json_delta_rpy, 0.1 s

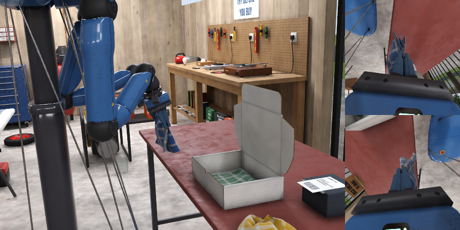R 319 -19 174, 32 3 -95, -95 0 -32, 4. L 315 147 165, 33 -33 -89, 94 12 30, 6. Base. Camera -7 -1379 527, 25 94 -22, 96 -26 -5

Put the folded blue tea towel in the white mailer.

{"right": {"grip": 0.06}, "left": {"grip": 0.05}, "base": {"forward": 0.0, "left": -22.5, "turn_left": 0.0}}
